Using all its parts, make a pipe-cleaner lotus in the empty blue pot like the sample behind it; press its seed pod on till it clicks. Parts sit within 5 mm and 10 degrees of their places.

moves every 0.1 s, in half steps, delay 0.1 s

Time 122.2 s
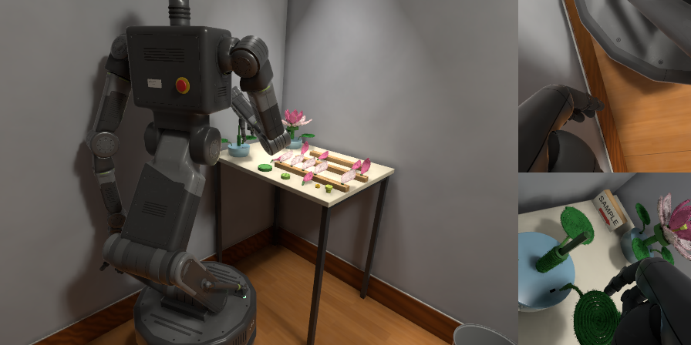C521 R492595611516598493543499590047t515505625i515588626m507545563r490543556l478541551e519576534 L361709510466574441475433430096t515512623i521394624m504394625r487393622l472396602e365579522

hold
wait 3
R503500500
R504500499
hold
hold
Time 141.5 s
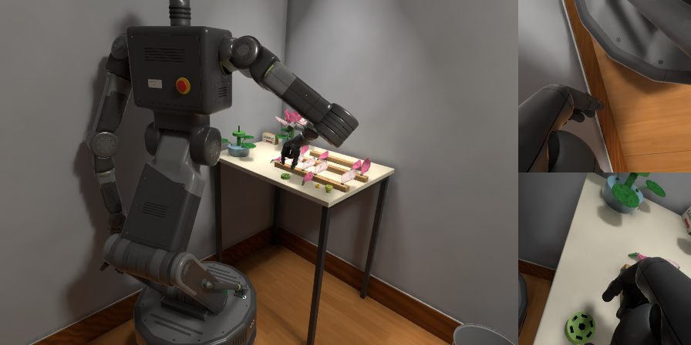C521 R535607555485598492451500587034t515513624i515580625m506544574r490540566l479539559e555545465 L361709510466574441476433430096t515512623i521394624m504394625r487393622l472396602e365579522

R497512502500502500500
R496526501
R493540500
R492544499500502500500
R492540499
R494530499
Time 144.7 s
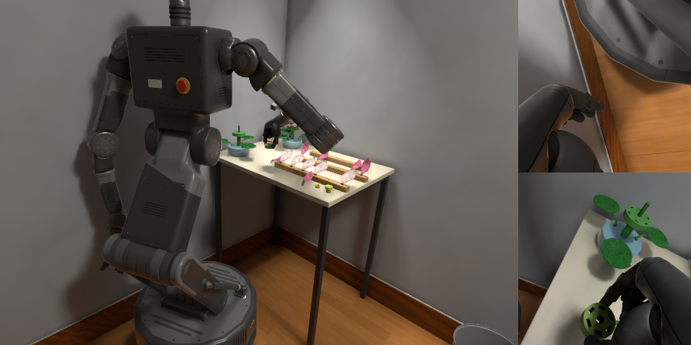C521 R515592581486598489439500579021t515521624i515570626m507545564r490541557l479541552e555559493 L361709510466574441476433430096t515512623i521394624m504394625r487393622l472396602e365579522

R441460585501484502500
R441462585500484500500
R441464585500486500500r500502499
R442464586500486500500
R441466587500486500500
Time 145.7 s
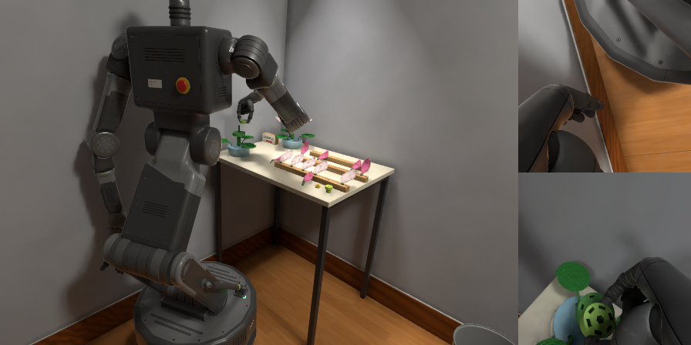C521 R485576623489598486422500562021t515521624i515570626m507545563r490543556l478542551e537557548 L361709510466574441476433430096t515512623i521394624m504394625r487393622l472396602e365579522

R474508539
R488520521
R498522507503500500500
hold
hold
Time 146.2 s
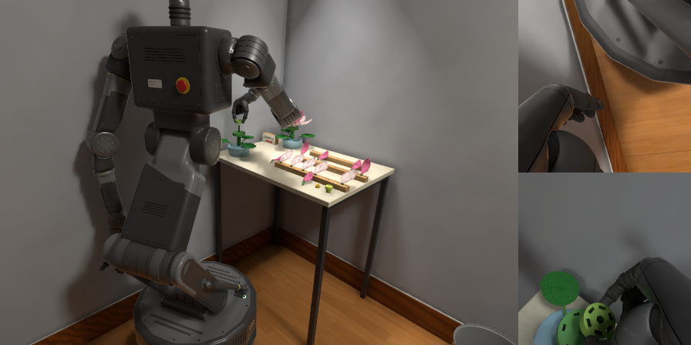C521 R480579630489598486420500560021t515521624i515570626m507545563r490543556l478542551e530555556 L361709510466574441475433430096t515512623i521394624m504394625r487393622l472396602e365579522

hold
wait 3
R504500499
hold
hold
R501500502
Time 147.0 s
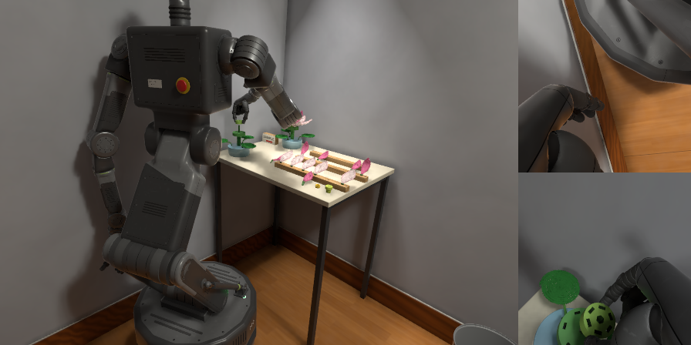C521 R481579630489599487420500560021t515521624i515570626m507545563r490543556l478542551e530555555 L361709510466574441475433430096t515512623i521394624m504394625r487393622l472396602e365579522

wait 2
R501508502500498500500
R500518500501498502500
R502520499501498502500
R503518500
R503524500
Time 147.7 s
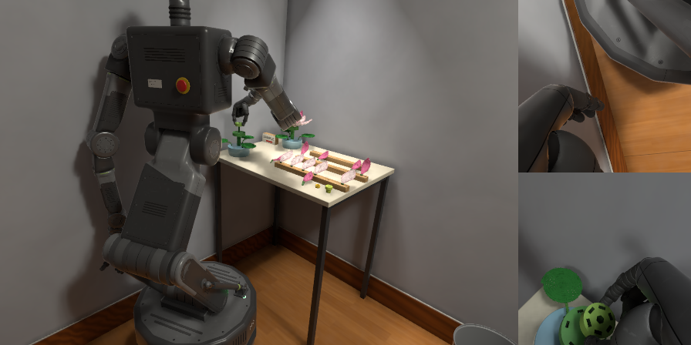C521 R480582630489599487419499559021t515521624i515570626m507545563r490543556l478542551e530556554 L361709510466574441475433430096t515512623i521394624m504394625r487393622l472396602e365579522

R501534502
R501536502
R501530502
R503520500
hold
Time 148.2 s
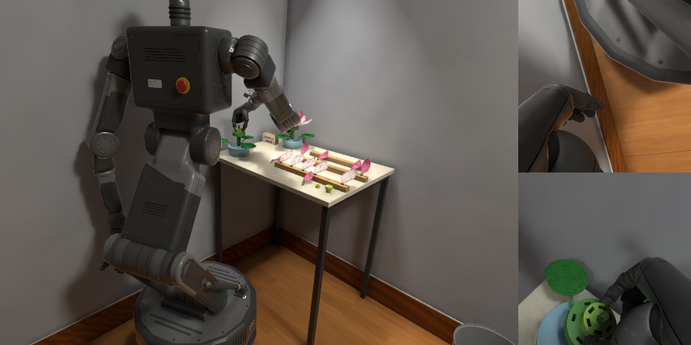C521 R480590630489599487419499559021t515521624i515570626m507545563r490543556l478542551e529559553 L361709510466574441475433430096t515512623i521394624m504394625r487393622l472396602e365579522

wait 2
Rt500506499i500493499
Rt500499500i500499500
Ri500501500
Rt500498500i500502500
Rt500498500i500502500
Rt500497500i500503500
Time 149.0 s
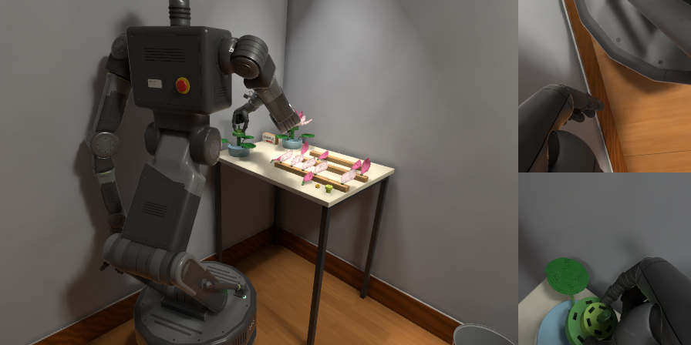C521 R480590630489599487419499559024t516520624i515572626m507545563r490543556l478542551e529559552 L361709510466574441475433430096t515512623i521394624m504394625r487393622l472396602e365579522

Rt500495500i501505499m500499504r500498504l500499501
Rt500495500i501505499m500499506l501498505
Rr500498507l500499504
Rt499500500i499500500m500500506r500500504l500499503
R501490502t499502500m500500506r500500504l500500502
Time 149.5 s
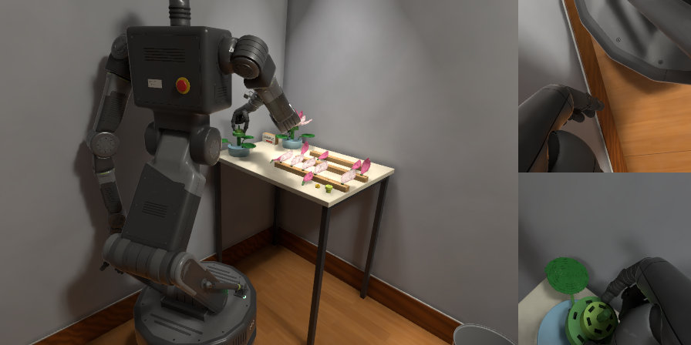C521 R481590630489599487420499559031t515515624i516578625m507544568r490541560l478540555e529559552 L361709510466574441475433430096t515512623i521394624m504394625r487393622l472396602e365579522

R501472502t500503500r500500502
R501460502i500499500r500500502l501500502
R501458502r500500502
R502468503l500500502
R501482502r500499501l500500502
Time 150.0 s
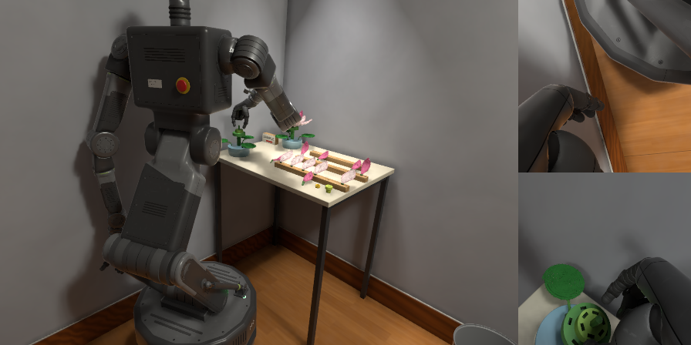C521 R480584630489599487419499559028t515517624i515576625m507544574r490541564l479540557e530557553 L361709510466574441475433430096t515512623i521394624m504394625r487393622l472396602e365579522

Rr500499501
hold
hold
R514484499t500505500i500495500
R529468496
R551460481
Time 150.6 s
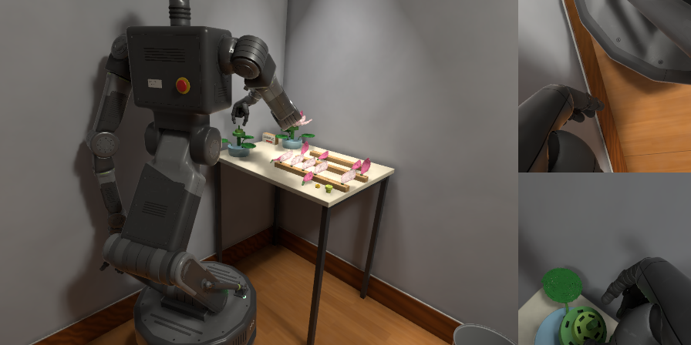C521 R481581630489599487419499559027t515518624i515576625m507544574r490540566l478540559e530556554 L361709510466574441475433430096t515512623i521394624m504394625r487393622l472396602e365579522

R566464461t500501500
R580480440t500505499i501494499m500500499r500500499l501500499
R583494427t500499500i500499500m500500501r500501500l500499500
R581510421498504501500t500504500i500496500m499500500r500500499
R580516420498510501500t500499501i500502501m500500501r500500501
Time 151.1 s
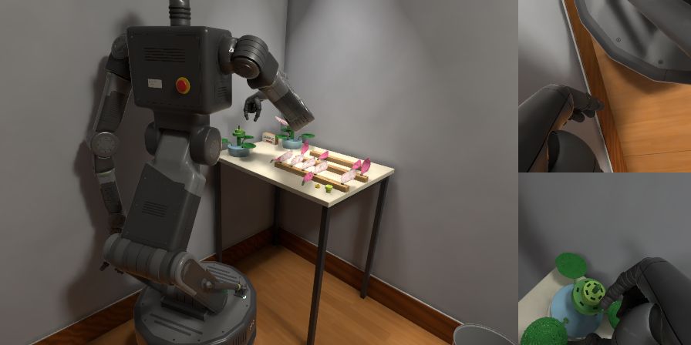C521 R497574619489599488420498559017t515524624i516569625m507544573r490540565l479539559e542556544 L361709510466574441476433430096t515512623i521394624m504394625r487393622l472396602e365579522

R577522419496518501500t500503500i500497500r500499500e543518397
R574526419496524501500t500499500i500502500r500500501
R573530417497530502500
R571532419497534502500
R571534419495538504500
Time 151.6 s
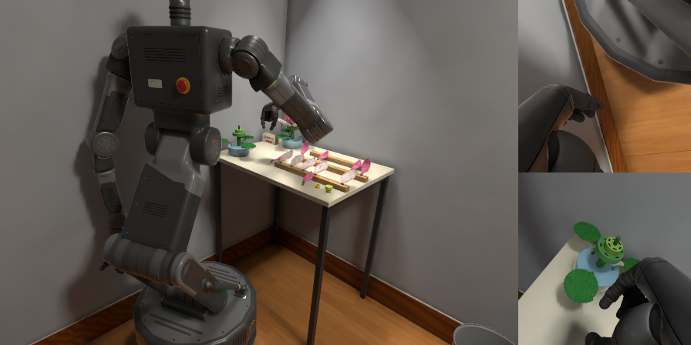C521 R516580598486598489431498572018t515524624i515570625m507544574r490540566l478539559e554559517 L361709510466574441476433430096t515512623i521394624m504394625r487393622l472396602e365579522

R569536418495538504500
R567536419497538502500
R567536417497538502500e501468372
R567538417497538502500e488466378
R566538418497538502500e479468388
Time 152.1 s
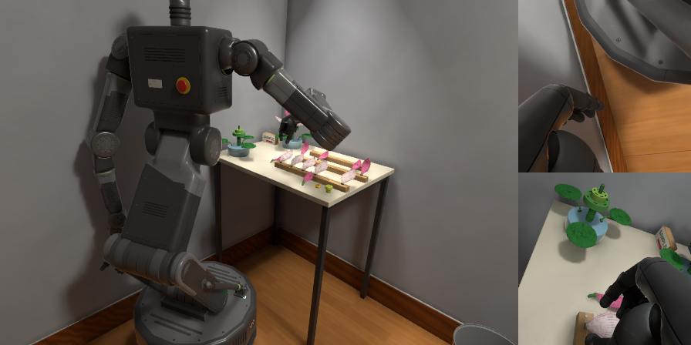C521 R534589576480598492459499591019t515523624i515571625m507544574r490540566l478539559e557554483 L361709510466574441476433430096t515512623i521394624m504394625r487393622l472396602e365579522

R565540416495536504500e468474394
R565540416497534502500e456484405
R565540416497530502500e447492417
R565540413497526502500
R562538416498516501500
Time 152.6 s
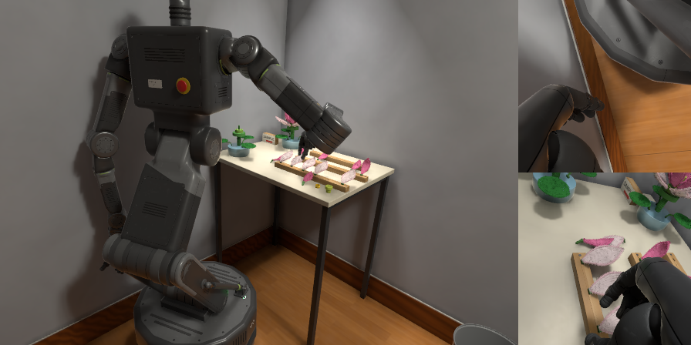C521 R550598555475597498488499599019t515523624i515571625m507544574r490540566l478539559e549549458 L361709510466574441476433430096t515512623i521394624m504394625r487393622l472396602e365579522

R561534419497508500500
R554526429
R544518442
R528514461
R515512476
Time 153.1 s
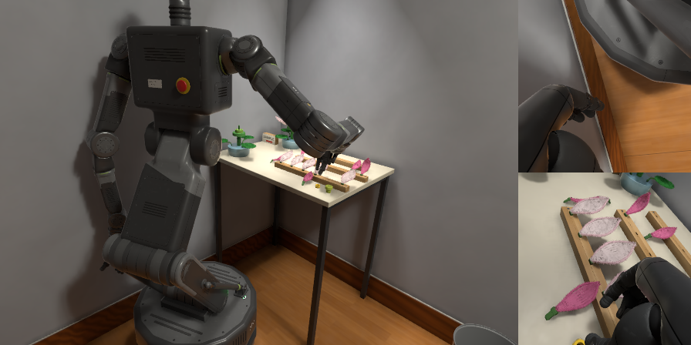C521 R565606535474597499496500600019t515523624i515571625m507544574r490540566l478539559e540547448 L361709510466574441476433430096t515512623i521394624m504394625r487393622l472396602e365579522

R506508491
hold
hold
hold
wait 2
R496496505
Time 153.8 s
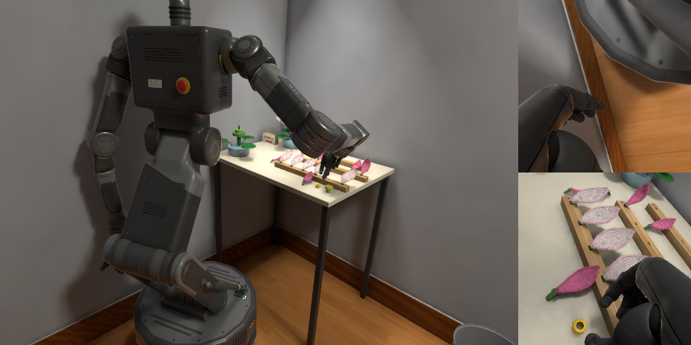C521 R567608532474597499496500600019t515523624i515571625m507544574r490540566l478539559e539548448 L361709510466574441476433430096t515512623i521394624m504394625r487393622l472396602e365579522

hold
R498498504
hold
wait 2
R496512501
R491526502501500502500
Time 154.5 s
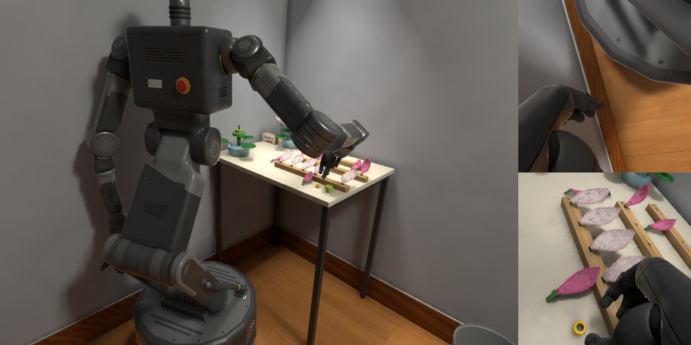C521 R566607532474597499496500600019t515523624i515571625m507544574r490540566l478539559e539548448 L361709510466574441476433430096t515512623i521394624m504394625r487393622l472396602e365579522

R487538502
R486542501
R487538500
R490530500
R494516502
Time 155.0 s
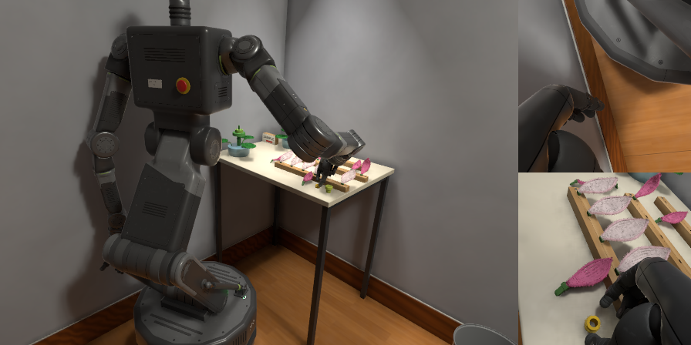C521 R564616532474596499496500600019t515523624i515571625m507544574r490540566l478539559e537551449 L361709510466574441476433430096t515512623i521394624m504394625r487393622l472396602e365579522

hold
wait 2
Rt500505500i500496500
hold
Ri500496500
Rt500504500i500495500
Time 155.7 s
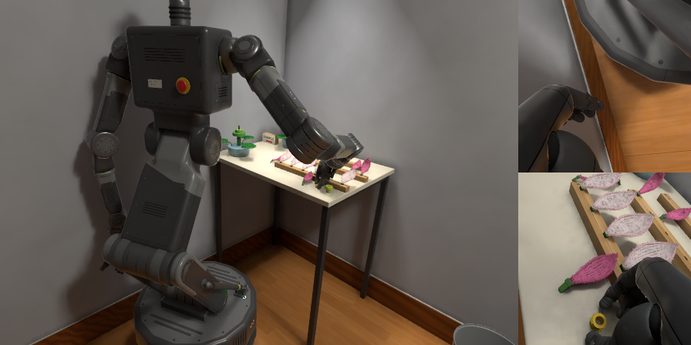C521 R563618532474596499496500600014t515527624i515568625m507544574r490540566l478539559e536552449 L361709510466574441476433430096t515512623i521394624m504394625r487393622l472396602e365579522

Rt500503500
R500500503t500503500i500495500
Rt500504500i500495500
Rt500501499i500498499
Rt500506498i501494498m500500498r500500498l501501499
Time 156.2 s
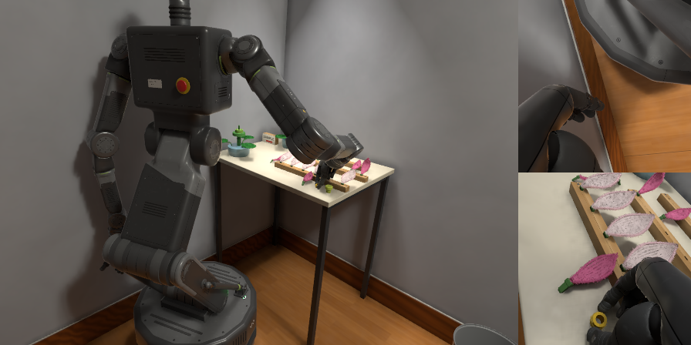C521 R563619532474596499496500600008t515530625i515563626m507544574r490540566l478539559e536552449 L361709510466574441476433430096t515512623i521394624m504394625r487393622l472396602e365579522

Rt501510497i502490497m500500497r500500497l501501497
R498488504t501511497
R496470505i501490497m500500497r500500497
R486452515t501511497i501490497m500500497r500500497l501500498
R474444532500498500500t501509498i501491497m500500497l501501498
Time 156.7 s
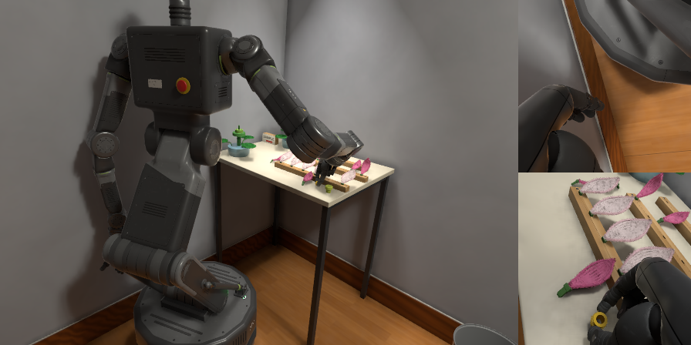C521 R563615532474597499496500600007t516531624i516562625m507544571r490540563l479540556e536551449 L361709510466574441476433430096t515512623i521394624m504394625r487393622l472396602e365579522

R459444551t500505499i501495499m500500497r500500497l500500498
R447444565500496500500t500504499i501496499m500500497r500500497l500500498
R438448574500496500500r500501498l500501498
R436452578500496500500i500496499l500501499
R433456581501496502500
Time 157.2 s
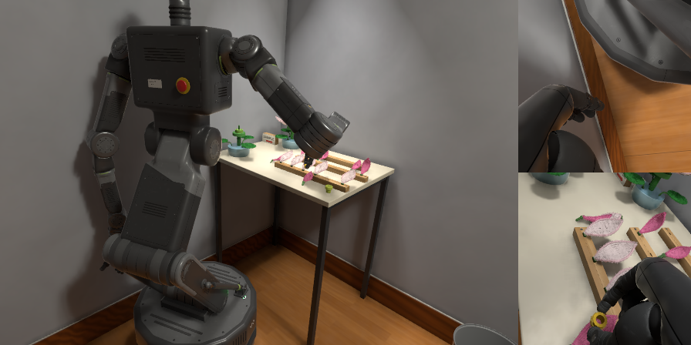C521 R551602546474597498493500600008t516531624i516563625m507544566r490541559l479541553e541549451 L361709510466574441476433430096t515512623i521394624m504394625r487393622l472396602e365579522

R433460581501496502500
R433464578500496500500t500506499i501494499
R433464581500494500500t500507498i501493498r499501499
R431464582t500508498m500500498l500500499
R431466582501494502500t500509498i501491497r500501498l500501499
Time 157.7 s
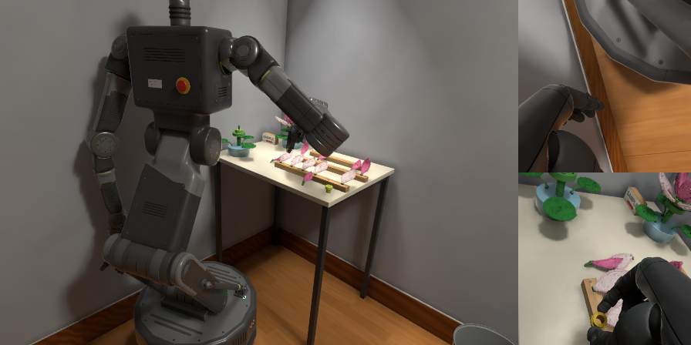C521 R534592566474597497489500599007t515531624i516562625m507544566r490541559l479541553e550552465 L361709510466574441476433430096t515512623i521394624m504394625r487393622l472396602e365579522

R431468582t500510497i501491497m500501498r500501498l500501498
R430470583502494499500t500508498i501492498m500501498e493548603
R431470582502494499500t501510497i502491497e482546606
R431472582500494500500r500501499
R431472582500496500500
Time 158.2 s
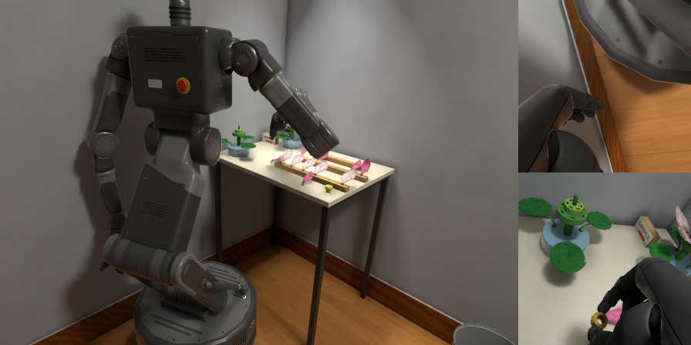C521 R517585586474597496484499599007t515531624i516562625m507545563r490542557l478542551e551563490 L361709510466574441476433430096t515512623i521394624m504394625r487393622l472396602e365579522

R431474582500496500500t501507498i501492498
R431474585503496500500t500503499i500496499m500500501
R433476583501496502500m499499502r500499502l500499501
R431478582500496500500t500504499l501499502
R431478582500496500500t500506499i500494499m500499502
